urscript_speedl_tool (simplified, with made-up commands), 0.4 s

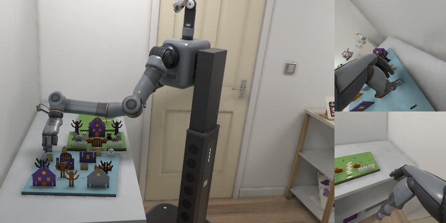R -139 687 2139, -19 85 -50, -86 10 50, 96, tips 17 -13 122, 29 106 123, 6 107 125, -18 107 121. L -475 681 1384, 1 100 -2, -7 2 100, 21, tips 17 -28 123, 25 -66 125, 6 -65 124, -13 -40 66. Base. Camera 764, 3 32 95, 100 -9 0

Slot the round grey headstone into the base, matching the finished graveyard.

right: speedl(in_tool([0.000, 0.000, 0.000, 0.00, 0.00, 0.00]), a=5)
right: rq_move(0)
right: set_thumb([0.000, 0.000, 0.000])
right: set_index([0.000, 0.000, 0.000])
right: set_middle([0.000, 0.000, 0.000])
right: set_ring([0.000, 0.000, 0.000])
left: speedl(in_tool([0.000, -0.004, 0.026, 0.00, 0.00, 0.00]), a=5)
left: rq_move(198)
left: set_thumb([0.000, 0.000, 0.000])
left: set_index([0.000, 0.000, 0.000])
left: set_middle([0.000, 0.000, 0.000])
left: set_ring([0.000, 0.000, 0.000])
set_base([0.000, 0.000, 0.000])
